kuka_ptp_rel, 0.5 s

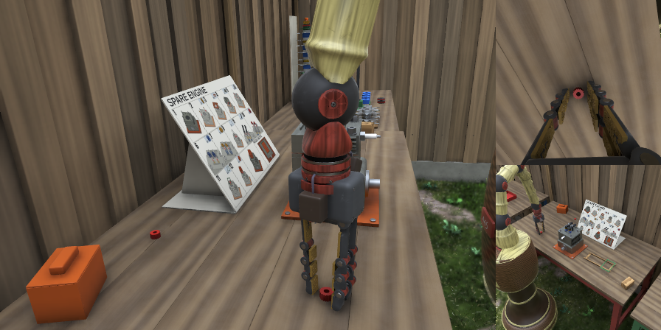R joints -21 20 50 97 1 14 -51, 442 158 22, -1 0 -100, -94 33 1, 34. Torso joints 271. Base. Camera 390 629 381, 31 -89 -33, -95 -30 -7

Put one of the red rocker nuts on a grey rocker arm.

GRIP(9.3)
